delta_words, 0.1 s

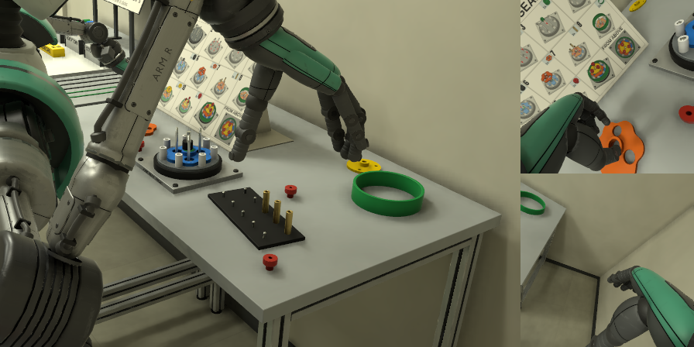R 51 256 636, 0 100 0, 95 0 32, 96, tips 15 -12 123, 21 106 124, 4 106 125, -13 107 122, -28 104 102. L -269 560 1573, 0 100 -1, -94 0 -34, 21, tips 15 -22 124, 15 -72 125, 7 -43 74, -9 -40 66, -21 -39 60. Base. Camera 1469, 3 41 91, 100 -7 0

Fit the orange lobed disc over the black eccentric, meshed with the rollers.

R right 0 L left 10 down 5 away 15 tipaway 1 ccw 5 open 1t500500500i500500500m500500500r500500500l500500500 B500500500
